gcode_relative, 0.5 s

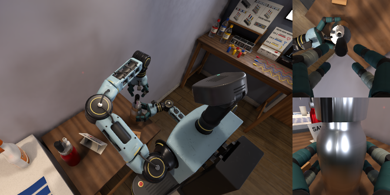R 415 22 93, 37 93 -8, 93 -37 0, 66, tips 18 -41 131, 19 42 131, -19 42 131, -19 -42 131. L 433 13 277, -3 2 -100, 63 78 0, 39, tips 18 28 132, 19 -28 131, -19 -27 131, -19 28 131. Base. Camera 1 401 951, 43 -46 -77, -63 -77 11

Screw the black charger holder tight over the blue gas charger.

T1 G91 G1 X0.0 Y0.0 Z0.0 A0.0 B0.0 C0.0 S51.7
T2 G91 G1 X9.8 Y9.6 Z-12.0 A-0.2 B-1.2 C48.9 S39.0
